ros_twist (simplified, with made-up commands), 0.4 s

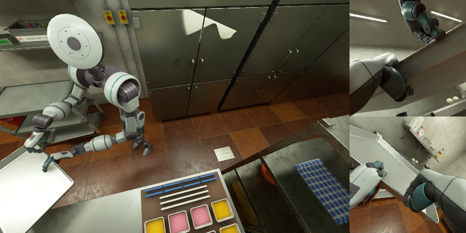R 618 -241 1019, 27 -7 -96, 96 7 26, 0, tips 21 47 152, 29 69 155, 7 67 154. L 698 -105 992, 100 2 -8, -8 -7 -99, 0, tips 21 -30 153, 29 -46 148, 6 -50 149. Base. Camera 360 785 1941, -50 -28 -82, -52 86 3

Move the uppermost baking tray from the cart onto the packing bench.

right_twist: {linear: {x: 0.000, y: 0.000, z: 0.000}, angular: {x: 0.00, y: 0.00, z: 0.00}}
right_gripper: {position: 0.000}
right_thumb: {thumb_x: 0.000, thumb_y: 0.000, thumb_z: 0.000}
right_index: {index_x: 0.000, index_y: 0.000, index_z: 0.000}
right_middle: {middle_x: 0.000, middle_y: 0.000, middle_z: 0.000}
left_twist: {linear: {x: 0.000, y: 0.000, z: 0.000}, angular: {x: 0.00, y: 0.00, z: 0.00}}
left_gripper: {position: 0.000}
left_thumb: {thumb_x: 0.000, thumb_y: 0.000, thumb_z: 0.000}
left_index: {index_x: 0.000, index_y: 0.000, index_z: 0.000}
left_middle: {middle_x: 0.000, middle_y: 0.000, middle_z: 0.000}
cmd_vel: {linear: {x: 0.016, y: -0.024}, angular: {z: 0.167}}
